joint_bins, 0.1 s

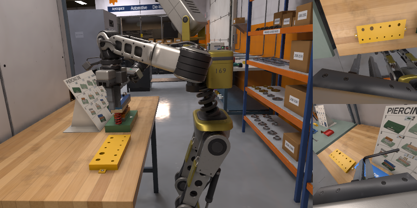R joints 93 47 -97 137 37 -49 66, 409 -10 1075, 59 61 -53, 72 -69 0, 6. L joints 129 85 -112 117 100 -103 12, 335 385 1083, 0 0 -100, -35 -94 0, 23. Torso joints 447. Base. Camera 133 1147 1283, 8 -96 -25, -100 -7 -4

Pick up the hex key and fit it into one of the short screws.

127 128 128 128 127 129 128 1 128 128 128 128 128 128 128 54 128 128 128 128
